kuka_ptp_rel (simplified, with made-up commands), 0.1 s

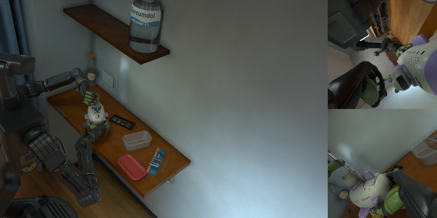R joints 20 30 -59 117 -32 -43 149, 463 20 80, 44 88 -20, 89 -45 -1, 73, tips 16 3 125, 22 92 126, 5 90 125, -12 85 121, -28 104 102. L joints 47 33 -36 95 121 -72 -145, 471 19 219, 45 -87 -19, 89 44 7, 0, tips 17 -39 105, 19 -55 107, 6 -45 63, -10 -44 56, -22 -42 50. Torso joints 399. Base. Camera -292 -1062 1271, 61 49 -62, 71 -70 14

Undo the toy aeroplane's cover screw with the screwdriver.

R: GRIP(58.4)
L: PTP_REL {A1 -1.67, A2 1.49, A3 0.28, A4 3.96, A5 -2.91, A6 5.22, A7 3.37}
L: GRIP(0.5)
